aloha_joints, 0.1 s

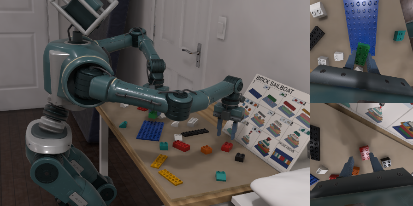R joints 80 32 -76 65 -101 94 -13, 586 -233 72, 0 1 -100, 70 -71 -1, 46. L joints 104 20 -106 113 -83 75 -39, 362 26 82, 1 0 -100, -77 63 -1, 31. Torso joints 324. Base. Camera -66 -1416 650, 27 91 -33, 96 -27 5
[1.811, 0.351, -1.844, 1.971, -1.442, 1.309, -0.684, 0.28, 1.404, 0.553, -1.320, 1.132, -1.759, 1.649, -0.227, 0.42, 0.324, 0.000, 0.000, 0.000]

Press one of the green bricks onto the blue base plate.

[1.802, 0.205, -1.854, 1.941, -1.448, 1.269, -0.418, 0.19, 1.402, 0.533, -1.325, 1.059, -1.769, 1.627, -0.267, 0.42, 0.323, 0.000, 0.000, 0.000]
